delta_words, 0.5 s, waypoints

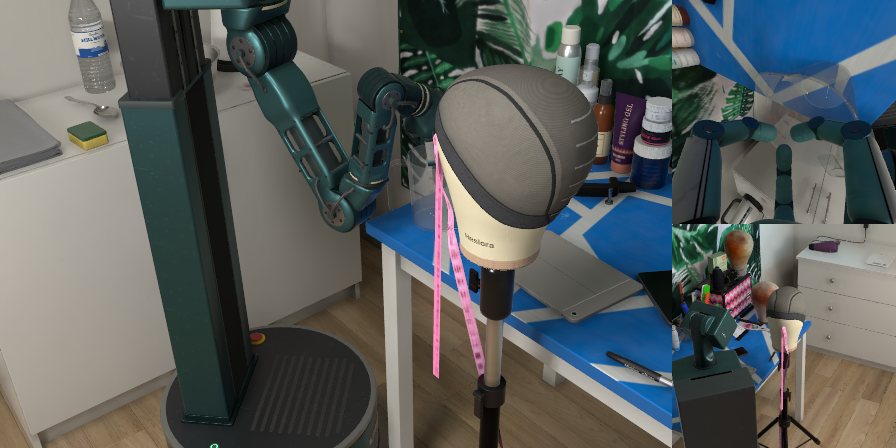R 159 680 1410, 21 87 46, -90 35 -26, 18, tips 0 -18 136, 15 9 136, -15 9 136. Camera 833, -3 51 86, 100 6 0

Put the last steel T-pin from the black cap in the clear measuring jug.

R up 7 tipaway 1 open 15t500491500i509505500m492505500
